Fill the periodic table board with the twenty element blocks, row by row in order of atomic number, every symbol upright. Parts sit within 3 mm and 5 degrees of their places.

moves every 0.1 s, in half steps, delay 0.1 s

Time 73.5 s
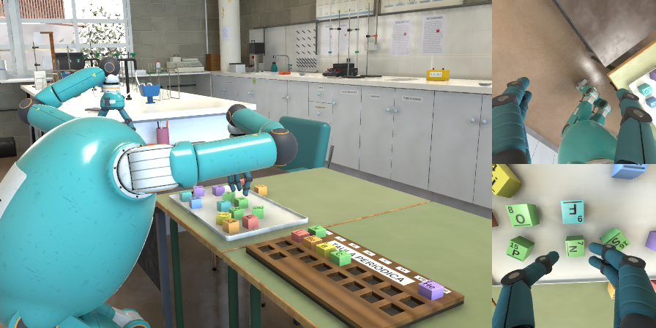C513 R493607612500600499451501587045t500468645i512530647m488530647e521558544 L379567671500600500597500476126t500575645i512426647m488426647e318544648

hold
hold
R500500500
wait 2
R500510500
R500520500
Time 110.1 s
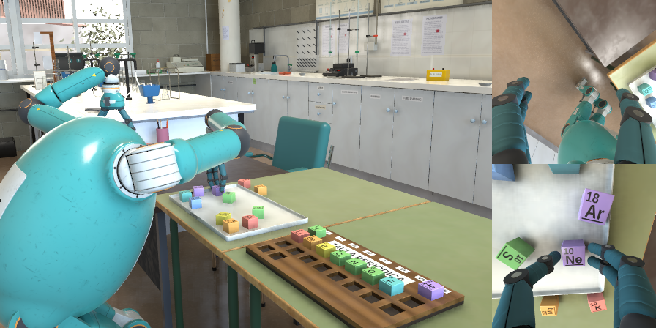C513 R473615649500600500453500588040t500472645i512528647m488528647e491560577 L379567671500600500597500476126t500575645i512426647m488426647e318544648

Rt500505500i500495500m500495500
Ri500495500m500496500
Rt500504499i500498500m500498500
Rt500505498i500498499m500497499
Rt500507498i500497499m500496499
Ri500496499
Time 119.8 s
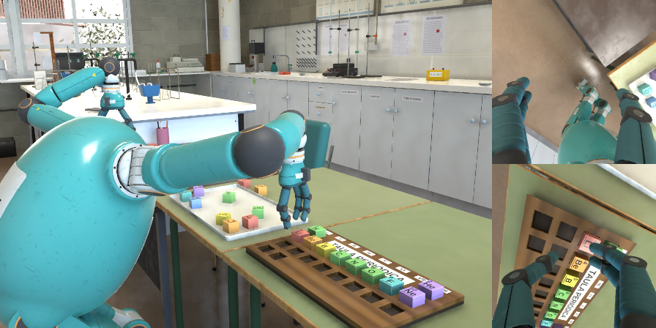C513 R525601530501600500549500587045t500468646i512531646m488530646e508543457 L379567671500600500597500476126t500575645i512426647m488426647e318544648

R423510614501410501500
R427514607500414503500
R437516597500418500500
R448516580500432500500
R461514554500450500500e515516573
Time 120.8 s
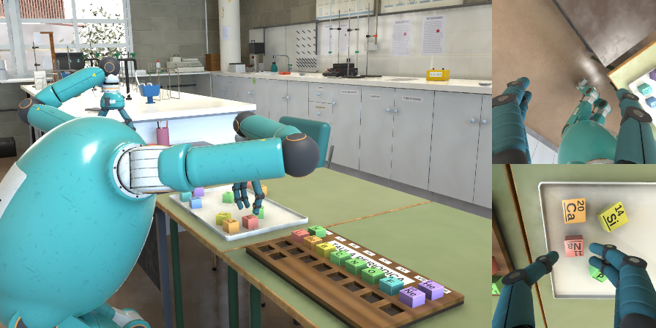C513 R500607568500600500446500584045t500468646i512531646m488530646e528554499 L379567671500600500597500476126t500575645i512426647m488426647e318544648

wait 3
R500510500
R499520501500498500500
R499528501
R500532500t500504499i500497500m500497500
R500528500i500499500m500498500
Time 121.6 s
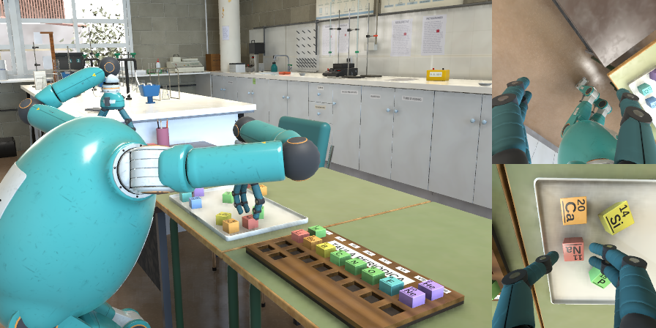C513 R500611568500600500445500583045t500468646i512530646m488530646e528556499 L379567671500600500597500476126t500575645i512426647m488426647e318544648

R500520500t500505499i500498500m500497500
Rt500504500i500496500m500496500
R500504500t500504500m500496500
Rt500504500i500496500m500496500
Rt500504500i500496500m500496500
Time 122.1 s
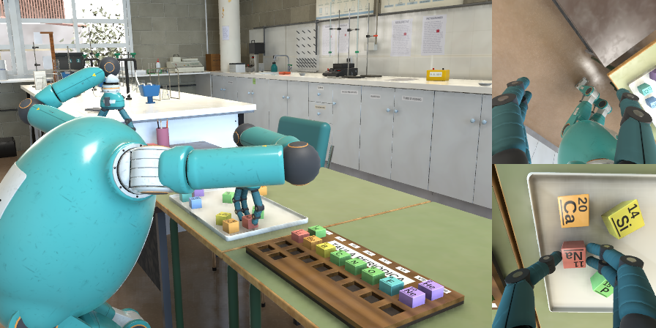C513 R500615568500600500445500583034t500475645i512526646m488525646e528559499 L379567671500600500597500476126t500575645i512426647m488426647e318544648

Rm500496500
Rt500499500i500501500m500500501
Rt500503499i500499499m500498499
Rt500504499i500498500m500497499
Ri500497500
R500498500
Rt500504499
R500496500i500497499
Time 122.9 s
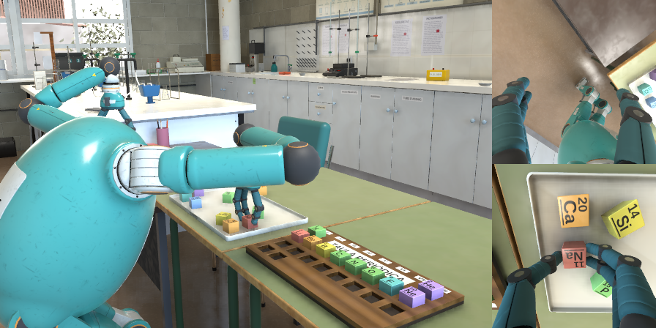C513 R500615568500600500445500583031t500476645i512525646m488524647e528559499 L379567671500600500597500476126t500575645i512426647m488426647e318544648

R500490500m500496499
R500482500
R500472500
R500466500
R500462497
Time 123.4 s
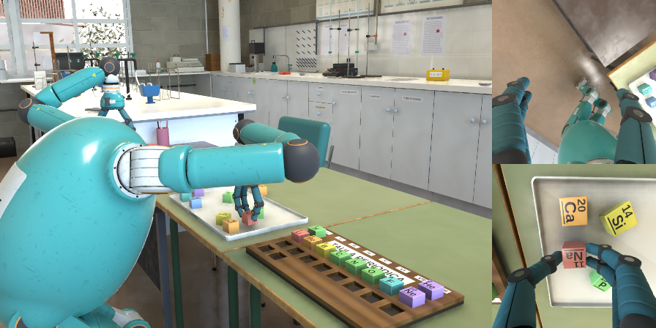C513 R500611568500600500445500583031t500476645i512524646m488524646e528557499 L380567671500600500597500476126t500575645i512426647m488426647e318544648

R501460493
R511462480
R518468464500502500500
R529480442500504500500
R540490422
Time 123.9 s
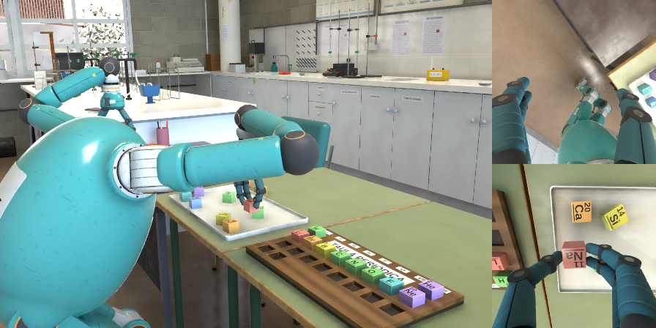C513 R502601564500600500445500584031t500476645i512524646m488524646e527552494 L380567671500600500597500476126t500575645i512426647m488426647e318544648

R549498406500504500500
R553504399
R552512400499504501500
R548520410499506501500
R540526427
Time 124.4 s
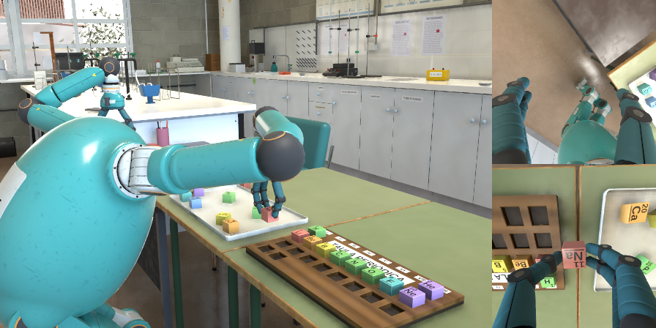C513 R514601540500600501448499586031t500476645i512524646m488524646e515547465 L379567671500600500597500476126t500575645i512426647m488426647e318544648

R530526446499502499500
R518522467
R510518484
R503512494
hold
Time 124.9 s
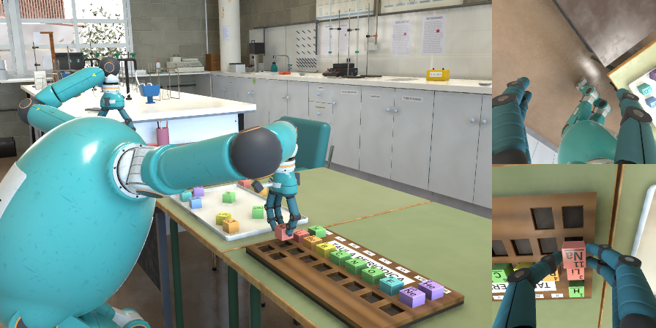C513 R521607527500600500450500587031t500476645i512524646m488524646e505543454 L379567671500600500597500476126t500575645i512426647m488426647e318544648

hold
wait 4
R499502501t500507498i500495499m500494499
R497506503t500512497i500491498m500491498
R497510503t500513496m500490497
R499510501i500490498m500490497
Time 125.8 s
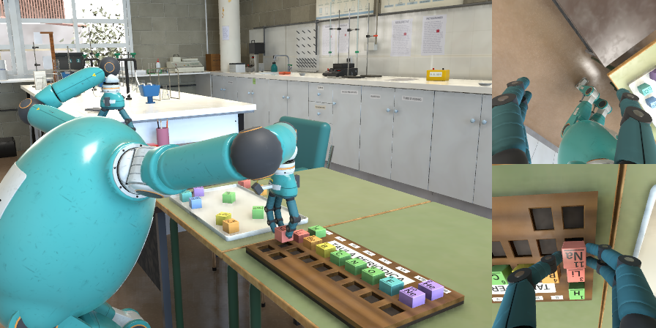C513 R521609527500600500450500587029t500477645i512524646m488524647e505543454 L379567671500600500597500476126t500575645i512426647m488426647e318544648

R500508500
R500508500i500490497
R500508500
R500508500
R500508500
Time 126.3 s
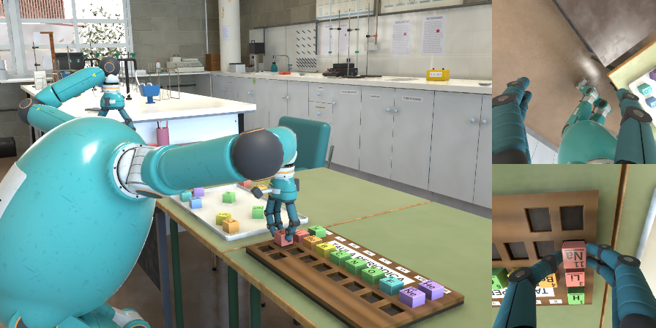C513 R521611527500600500450500587029t500477645i512523646m488523646e505543454 L379567671500600500597500476126t500575645i512426647m488426647e318544648

R500508500
R500508500t500511497i500492498m500491498
R500508500t500509497i500493498m500492498
R500506500i500494498m500493498
Rt500508498i500495499m500494499
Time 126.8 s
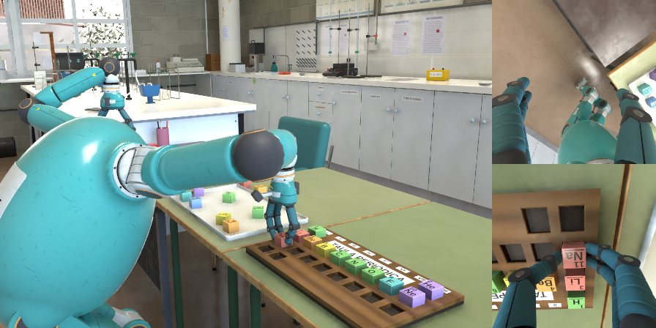C513 R521613527500600500450500587029t500477645i512524646m488523646e506544454 L380567671500600500597500476126t500575645i512426647m488426647e318544648

Rt500507498
hold
hold
Rt500503499i500497499m500497499
Rt500501500i500499500m500500499
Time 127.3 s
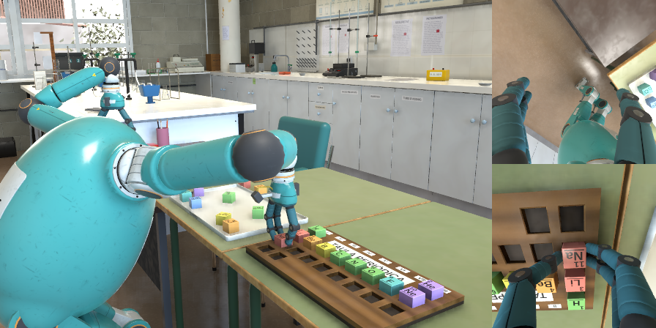C513 R521613527500600500450500587030t500477645i512524646m488524647e506544454 L379567671500600500597500476126t500575645i512426647m488426647e318544648

Rt500499500i500502500m500502500
Rt500497500i500503500m500503500
Rt500497500i500504500m500503500
Ri500502500
Rt500498500
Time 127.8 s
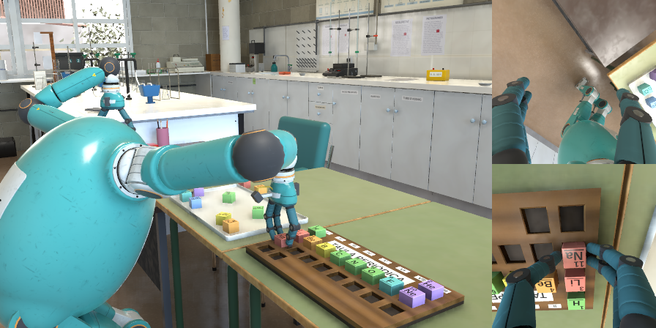C513 R521613527500600500450500587037t500473646i512527647m488527647e506544454 L379567671500600500597500476126t500575645i512426647m488426647e318544648

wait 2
Rt500499500
R500494500
R500486500
R500472500t500497500i500503500m500503500
R501458499
R500454500
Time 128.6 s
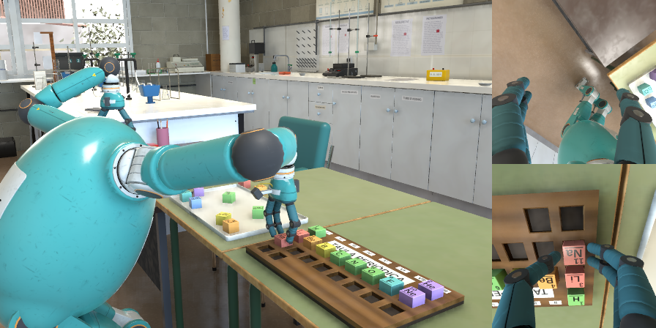C513 R521610527500600500450500587040t500471646i512528647m488528647e505543454 L380567671500600500597500476126t500575645i512426647m488426647e318544648

R499462499
R500474500
hold
hold
hold
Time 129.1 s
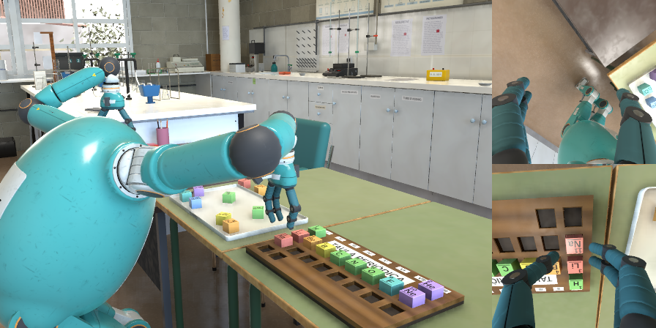C513 R521602527500600500450500587045t500469646i512530647m488530647e505542454 L379567671500600500597500476126t500575645i512426647m488426647e318544648

B500502500
B500509500
B500517500
B500524499
B500527499
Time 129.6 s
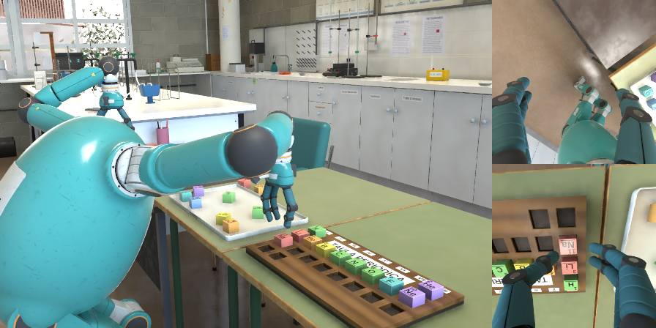C513 R518602531500600500450500587045t500469646i512530647m488530647e503542457 L377567675500600501597500476126t500575645i512426647m488426647e316544651

B500526499
B500520500
B500511500
hold
hold
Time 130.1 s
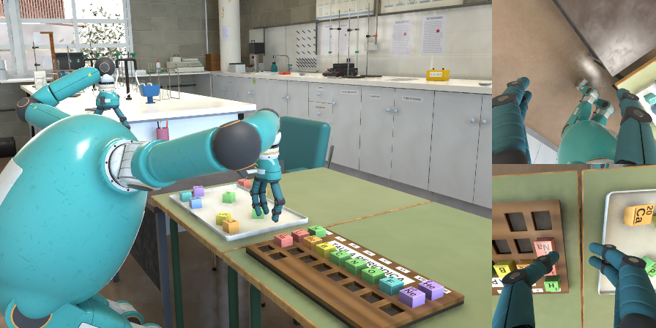C513 R512601540500600500451500587045t500469646i512530647m488530647e496542467 L371568685500600500597500476126t500575645i512426647m488426647e310544661

hold
hold
hold
hold
hold
R500500506
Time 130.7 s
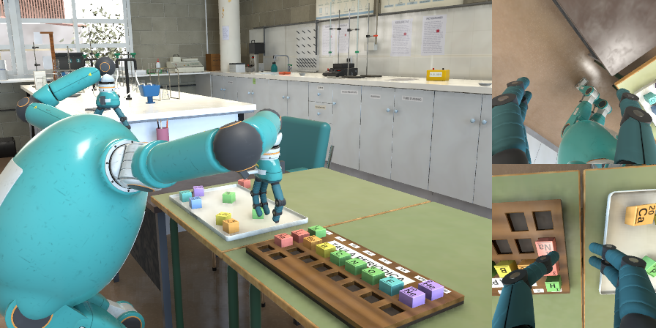C513 R513602539500600500451500587045t500469646i512530647m488530647e496542466 L372567684500600500597500476126t500575645i512426647m488426647e310544661

R499500513
R499500533
R498500557
R497500586500502500500
R498500609
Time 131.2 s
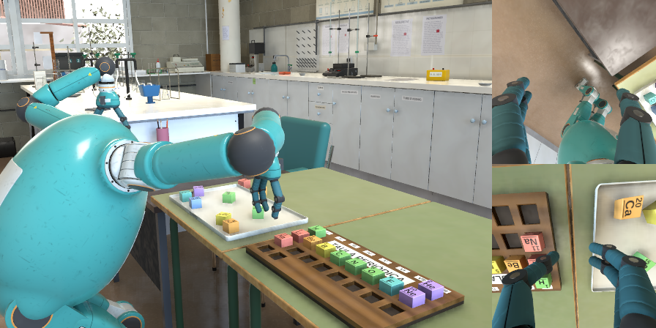C513 R513602549500600500451500587045t500469646i512530647m488530647e503546472 L372567684500600500597500476126t500575645i512426647m488426647e310544661

R496498625500502500500e569538630
R494498633500502500500
R495498637501504499500
R494500636
R494500636500502500500
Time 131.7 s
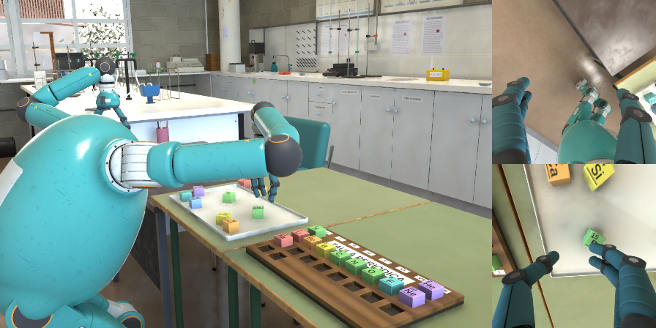C513 R512602583500600500453500588045t500469646i512530647m488530647e519556507 L372567684500600500597500476126t500575645i512426647m488426647e310544661

R492500637
R495502637501502499500e482496633
R495502637503502500500
R494506636503502500500
R494514633
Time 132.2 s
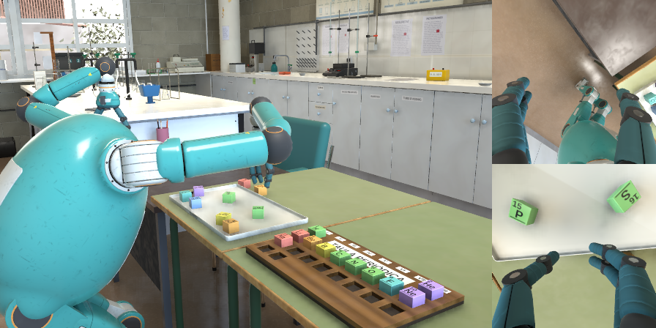C513 R510602620499600499455500589045t500469646i512530647m488530647e517557544 L372567684500600500597500476126t500575645i512426647m488426647e310544661

R496516622501502499500
R498516606
R499516579
R501512554
R503508528503502500500
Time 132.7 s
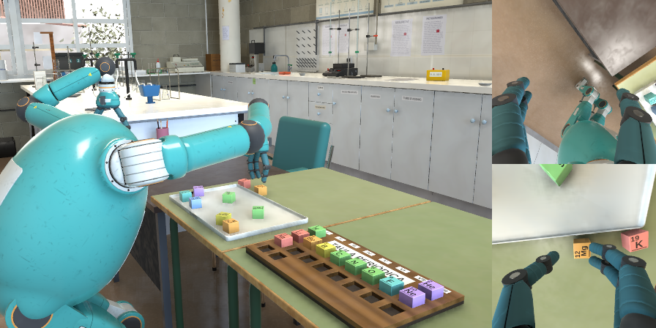C513 R509606648500600499456501590045t500469646i512530647m488531647e501557574 L372567684500600500597500476126t500575645i512426647m488426647e310544661

R502504513
hold
hold
hold
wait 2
R501512501500498500500
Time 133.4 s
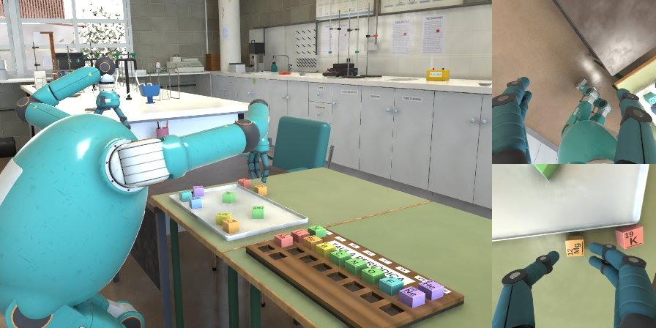C513 R509607651500600500457500590045t500469646i512530647m488531647e497557578 L372567684500600500597500476126t500575645i512426647m488426647e310544661

R501524504
R501534504
R501538501t500503500i500497500m500497500
R501534501t500504499
R501522501t500503500i500497500m500497500
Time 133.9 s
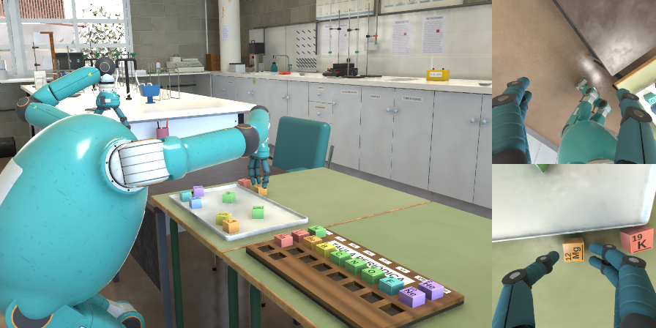C513 R510613651500600500456500590044t500469646i512530647m488530647e497560578 L372567684500600500597500476126t500575645i512426647m488426647e310544661

R500512500t500505500i500495500m500495500
Ri500495500m500495500
Rt500505500i500495500m500495500
Rt500501500i500499500m500499500
Rt500504499i500498499m500498499
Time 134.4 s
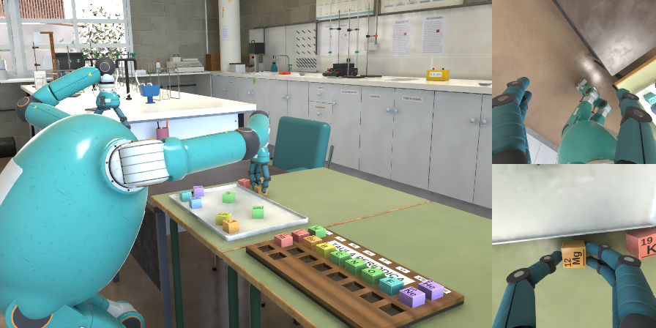C513 R510617651500600500456500590032t500475646i512524647m488524647e497562578 L372567684500600500597500476126t500575645i512426647m488426647e310544661

Rm500497499
Rt500505499i500496499m500496499
hold
R500498500
R500494500
R500488500
R500480500
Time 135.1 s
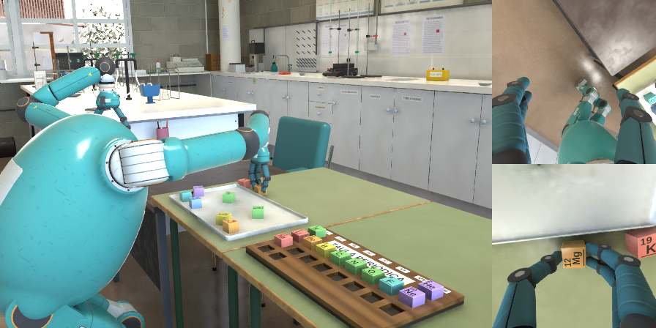C513 R510616651500600500456500590031t500476646i512524646m488524646e497562578 L372567684500600500597500476126t500575645i512426647m488426647e310544661

R500472500
R500464500e499474499
R500456497
R500454492500498500500
R502458477500492500500
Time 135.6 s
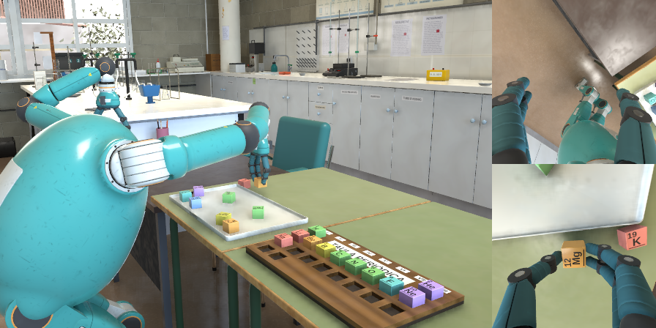C513 R510608651500600500456500590031t500476646i512524646m488524646e497557578 L372567684500600500597500476126t500575645i512426647m488426647e310544661

R506466456500486500500
R510478429500474500500
R514488405500466500500
R518496387500460500500e567506387
R518500375499456501500e559504379
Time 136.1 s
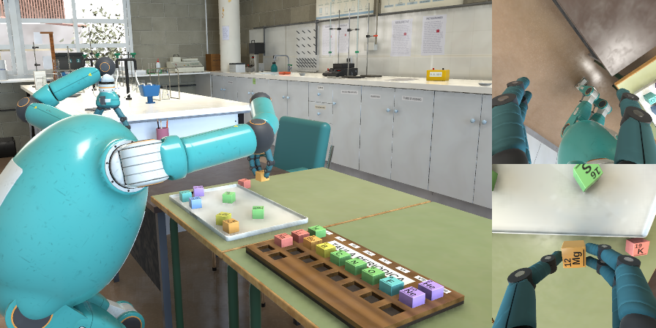C513 R512600636500600501441500580031t500476646i512524646m488524646e509555563 L372567684500600500597500476126t500575645i512426647m488426647e310544661

R518502370497456500500
R518500370497456500500
R519500368499456501500
R519502368499456501500
R518502370499454501500e499492368
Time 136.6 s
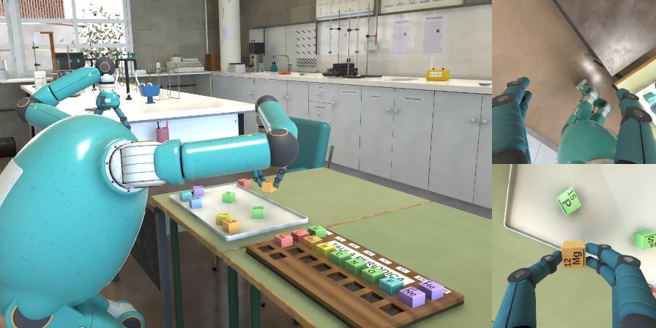C513 R516600602501600501414500550031t500476646i512524646m488524646e520557529 L372567684500600500597500476126t500575645i512426647m488426647e310544661

R518502370497454500500
R518500370497456500500
R518502370499456501500
R518500370499456501500
R518502370499456501500
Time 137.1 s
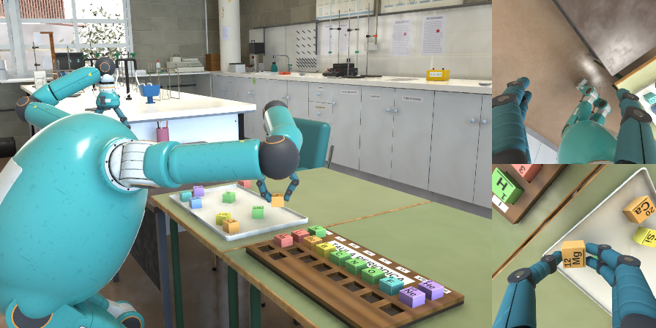C513 R521600566500600501401500511031t500476646i512524646m488524646e515554493 L372568684500600500597500476126t500575645i512426647m488426647e310543661

R516502371497456500500
R518504372499456499500
R516512379500456500500
R515518389499458501500e413448438
R513524409497464500500
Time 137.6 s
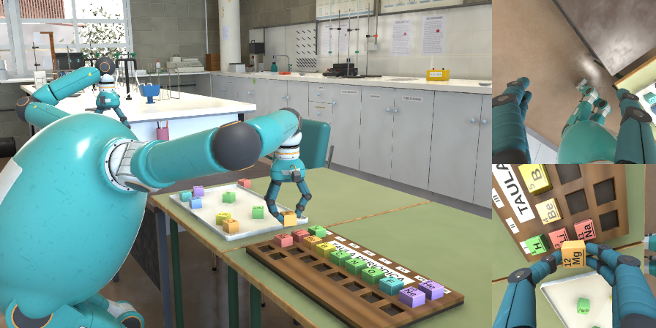C513 R525601532500600501404500471031t500476646i512524646m488524646e493540464 L372567684500600500597500476126t500575645i512426647m488426647e310543661

R510526435500472500500
R505522460500484500500
R502518480
R501512493499498499500
R501506499
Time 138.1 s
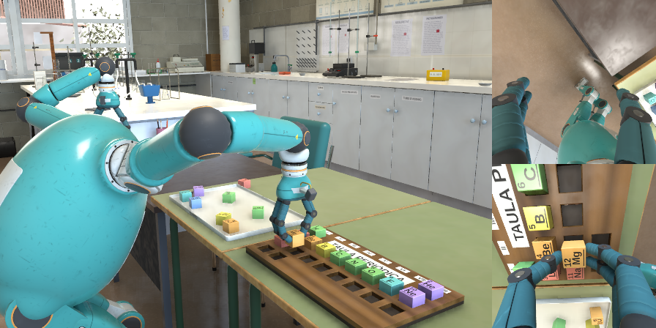C513 R527607516500600501413500451031t500476646i512524646m488524646e482534458 L372567684500600500597500476126t500575645i512426647m488426647e310544661

hold
hold
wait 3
R500502500t500508497i500495499m500494499
R501508499t500513496i500491498m500491498
R501512499t500514495i500490497m500490497
